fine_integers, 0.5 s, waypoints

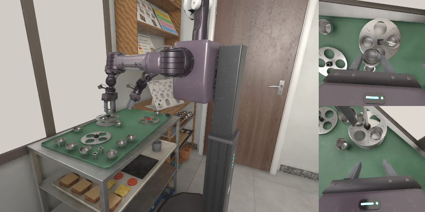R 637 -76 106, 27 46 -85, 87 -50 1, 64. L 659 95 124, 17 3 -98, 15 -99 0, 55. Base. Camera -272 801 464, 55 -79 -27, -82 -58 1
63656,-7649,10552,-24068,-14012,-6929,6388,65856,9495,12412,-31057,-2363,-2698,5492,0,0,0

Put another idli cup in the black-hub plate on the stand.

59111,-12843,10784,-24027,-14012,-6858,6388,65978,5987,10607,-30806,-4171,-2698,4868,7,-3,1
